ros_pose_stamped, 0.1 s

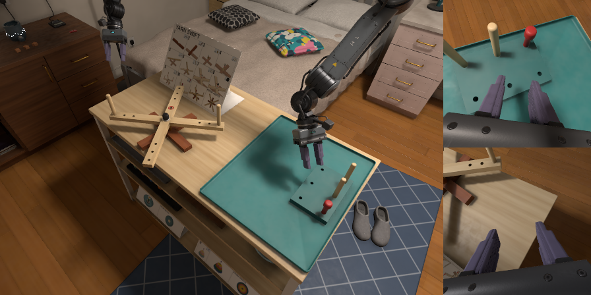R 386 -362 185, 49 37 -79, 60 -80 0, 56. L 308 598 119, 33 53 -78, 85 -52 0, 38. Base. Camera 948 739 825, -52 -44 -74, -64 76 0
right_pose: {position: {x: 0.3864, y: -0.3622, z: 0.1855}, orientation: {x: -0.897, y: -0.301, z: -0.308, w: 0.103}}
right_gripper: {position: 0.0565}
left_pose: {position: {x: 0.3075, y: 0.5985, z: 0.1187}, orientation: {x: -0.824, y: -0.460, z: -0.288, w: 0.162}}
left_gripper: {position: 0.0375}
base: {forward: 0.0000, left: 0.0000, turn_left: 0.000}

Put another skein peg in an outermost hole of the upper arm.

right_pose: {position: {x: 0.3865, y: -0.3624, z: 0.1856}, orientation: {x: -0.897, y: -0.301, z: -0.308, w: 0.103}}
left_pose: {position: {x: 0.2898, y: 0.6393, z: 0.1103}, orientation: {x: -0.821, y: -0.466, z: -0.287, w: 0.164}}
left_gripper: {position: 0.0380}
base: {forward: 0.0000, left: 0.0001, turn_left: 0.000}
